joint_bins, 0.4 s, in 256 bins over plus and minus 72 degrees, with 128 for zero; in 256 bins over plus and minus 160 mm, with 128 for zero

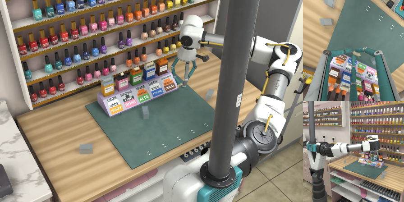R joints 115 66 -107 105 97 -87 -49, 575 -400 138, 3 2 -100, 5 100 2, 14, tips 0 -13 200, 12 7 200, -12 7 200. Torso joints 289. Base. Camera -329 477 1192, 58 -45 -68, -59 -81 4

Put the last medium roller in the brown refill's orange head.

123 101 131 75 133 128 102 15 128 128 128 128 128 128 128 128 128 128 128 128 128
